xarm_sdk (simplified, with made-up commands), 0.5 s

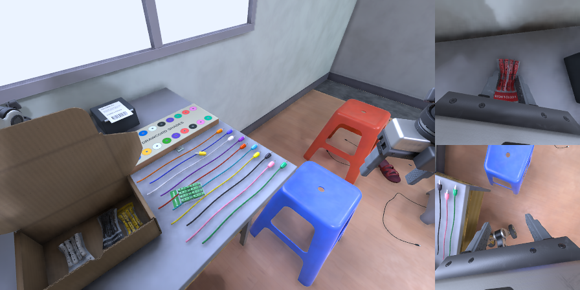R 390 -328 151, 13 -3 -99, -21 -98 0, 74. L 586 571 16, 50 22 -84, 40 -92 0, 37. Base. Head 2 43. Camera 123 3 465, 73 3 -68, 4 -100 0
right.set_servo_cartesian([390.2, -328.3, 151.0, -179.9, -7.8, -12.1])
right.set_gripper_position(568)
left.set_servo_cartesian([585.9, 570.6, 15.5, -180.0, -33.2, 23.7])
left.set_gripper_position(286)
base.move(0.0, 0.0, 0.0)
head.move(2.5, 43.1)

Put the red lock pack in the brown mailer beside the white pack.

right.set_servo_cartesian([390.2, -328.1, 151.1, -179.9, -7.8, -12.1])
left.set_servo_cartesian([585.5, 571.3, 18.6, -179.9, -33.2, 23.7])
left.set_gripper_position(58)
